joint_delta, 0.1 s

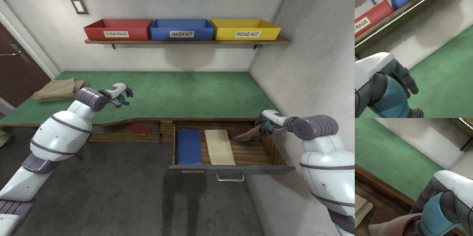R joints 19 40 16 123 38 -71 10, 611 -456 869, 17 0 -99, 99 0 17, 3, tips 14 47 152, 25 68 154, 5 72 155. L joints 46 44 -17 112 31 -53 23, 791 306 924, 41 -7 -91, -90 15 -42, 32, tips 22 -32 153, 30 -84 155, 6 -84 154. Torso joints 448. Base. Head 0 49. Camera 210 0 1402, 66 0 -75, 0 -100 0

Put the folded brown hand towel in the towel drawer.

R475494511507501507496497t511532487i503479491m501487494 L500500500500500500500501t500501500i500499500m500500500 B500500500
